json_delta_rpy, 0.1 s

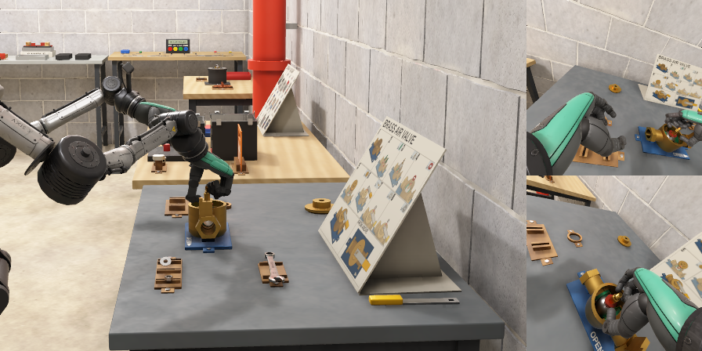R 550 58 80, -7 14 -99, 91 41 0, 20, tips 17 22 106, 17 72 107, 6 44 74, -10 40 66, -21 39 59. L 518 323 178, 14 -78 -61, -98 -18 0, 25, tips 15 -19 124, 15 -75 125, 6 -44 74, -10 -40 66, -21 -39 59. Base. Camera 189 -1790 534, 25 95 -20, 97 -25 0

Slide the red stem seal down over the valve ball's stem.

{"right": {"position": {"x": 0.3, "y": -0.1, "z": -0.1}, "rotation": {"roll": 0.1, "pitch": 0.0, "yaw": -7.2}}}
